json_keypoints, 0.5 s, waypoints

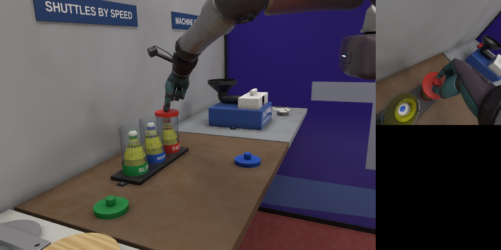R 671 -134 972, 26 14 -96, 43 -90 -1, 9, tips 15 30 124, 16 62 125, 6 45 63, -10 43 56, -22 42 51. Base. Camera 229 798 1172, 35 -90 -25, -93 -36 -4
{"arm": {"points": [639.5, -150.4, 1086.9, 664.5, -120.7, 972.4, 676.9, -146.9, 972.0], "thumb": [15.2, 29.6, 124.3], "index": [15.5, 62.3, 125.4], "middle": [6.4, 44.7, 63.1], "ring": [-10.4, 42.6, 56.1], "little": [-22.1, 41.9, 51.1]}, "base": [0.0, 0.0, 0.000]}

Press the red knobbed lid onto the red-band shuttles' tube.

{"arm": {"points": [639.6, -150.3, 1087.1, 662.8, -116.9, 972.7, 678.8, -150.6, 972.1], "thumb": [15.1, 23.7, 124.3], "index": [15.3, 68.6, 125.5], "middle": [6.4, 44.7, 65.1], "ring": [-10.3, 41.8, 57.3], "little": [-22.1, 40.9, 52.2]}}
